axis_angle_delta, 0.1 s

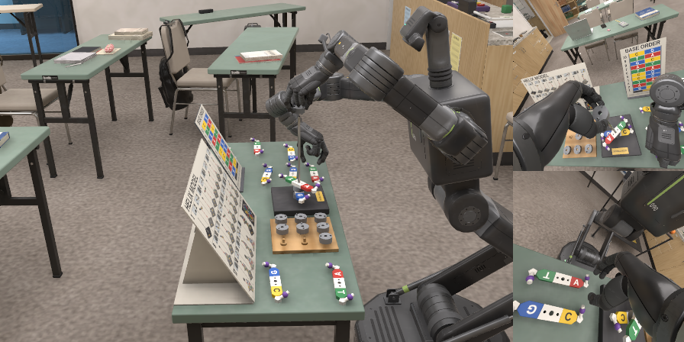R 409 -182 89, -1 0 -100, -97 25 1, 38, tips 15 20 124, 24 73 125, 6 73 125, -10 40 66, -21 39 60. L 461 -31 325, 9 -29 -95, -96 -29 0, 27, tips 15 -25 124, 24 -66 125, 6 -67 125, -10 -43 56, -22 -42 51. Base. Camera 553 1537 821, 2 -91 -41, -100 -1 -3

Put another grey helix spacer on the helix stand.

right position: -0.2 -0.2 -0.2; rotation: -0.01 -0.03 1.00 9.6; gripper: 3.9; thumb: 0.0 -0.1 0.0; index: 0.0 0.0 0.0; middle: 0.0 0.0 0.0; ring: 0.0 0.0 -0.1; little: 0.0 0.0 0.0
left position: 0.0 0.0 0.0; gripper: 1.2; thumb: 0.1 -2.1 -0.6; index: -0.1 1.0 -0.3; middle: 0.0 1.1 -0.4; ring: 0.0 0.0 0.0; little: 0.1 0.0 0.0
base: 0.0 0.0 0.0
